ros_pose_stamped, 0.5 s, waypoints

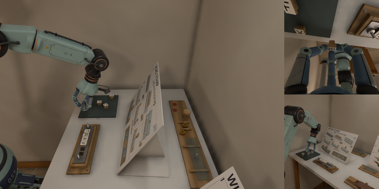R 377 145 86, -44 0 -90, -41 -89 20, 16, tips 0 -20 146, 17 11 146, -7 4 143. Base. Camera 547 -558 618, 14 81 -58, 99 -17 1
pose: {position: {x: 0.3769, y: 0.1448, z: 0.0859}, orientation: {x: 0.947, y: -0.230, z: -0.217, w: 0.055}}
gripper: {position: 0.0162}
thumb: {thumb_x: 0.0000, thumb_y: -0.0200, thumb_z: 0.1460}
index: {index_x: 0.0171, index_y: 0.0114, index_z: 0.1459}
middle: {middle_x: -0.0068, middle_y: 0.0038, middle_z: 0.1432}
base: {forward: 0.0000, left: 0.0000, turn_left: 0.000}

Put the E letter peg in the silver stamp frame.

pose: {position: {x: 0.3866, y: 0.0167, z: 0.0950}, orientation: {x: 0.970, y: 0.158, z: -0.140, w: 0.122}}
gripper: {position: 0.0015}
thumb: {thumb_x: 0.0000, thumb_y: -0.0158, thumb_z: 0.1443}
index: {index_x: 0.0127, index_y: 0.0050, index_z: 0.1430}
middle: {middle_x: -0.0066, middle_y: 0.0036, middle_z: 0.1431}
